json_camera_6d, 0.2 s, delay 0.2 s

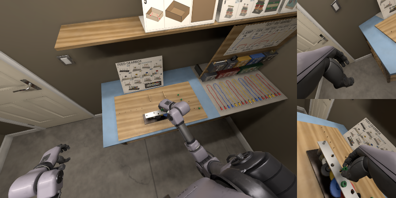R 111 84 785, 0 44 90, -70 -65 31, 7, tips 15 36 124, 22 60 125, 5 56 125, -12 43 56, -28 40 51. L -477 322 582, 0 47 88, 49 77 -41, 44, tips 15 -18 124, 23 -76 126, 5 -76 125, -13 -76 122, -34 -77 109. Base. Head -29 62. Camera 871, 0 -47 -88
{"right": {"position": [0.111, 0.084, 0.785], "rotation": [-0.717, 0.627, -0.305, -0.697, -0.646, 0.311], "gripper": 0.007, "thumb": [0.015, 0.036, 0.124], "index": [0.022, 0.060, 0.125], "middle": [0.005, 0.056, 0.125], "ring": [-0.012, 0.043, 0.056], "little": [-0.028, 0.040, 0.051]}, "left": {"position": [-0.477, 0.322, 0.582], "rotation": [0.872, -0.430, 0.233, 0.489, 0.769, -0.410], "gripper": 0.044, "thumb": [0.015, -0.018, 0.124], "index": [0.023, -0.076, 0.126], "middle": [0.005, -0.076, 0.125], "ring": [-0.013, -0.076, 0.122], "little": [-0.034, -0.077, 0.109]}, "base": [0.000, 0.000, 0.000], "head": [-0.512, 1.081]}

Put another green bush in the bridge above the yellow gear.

{"right": {"position": [0.109, 0.088, 0.795], "rotation": [-0.711, 0.627, -0.318, -0.703, -0.641, 0.308], "gripper": 0.000, "thumb": [0.015, 0.043, 0.122], "index": [0.022, 0.056, 0.123], "middle": [0.005, 0.051, 0.123], "ring": [-0.012, 0.042, 0.056], "little": [-0.027, 0.040, 0.051]}, "left": {"position": [-0.477, 0.322, 0.582], "rotation": [0.872, -0.431, 0.233, 0.489, 0.769, -0.410], "gripper": 0.044, "thumb": [0.014, -0.017, 0.124], "index": [0.024, -0.076, 0.126], "middle": [0.005, -0.076, 0.125], "ring": [-0.014, -0.076, 0.122], "little": [-0.035, -0.077, 0.109]}, "base": [0.000, 0.000, 0.000], "head": [-0.510, 1.079]}
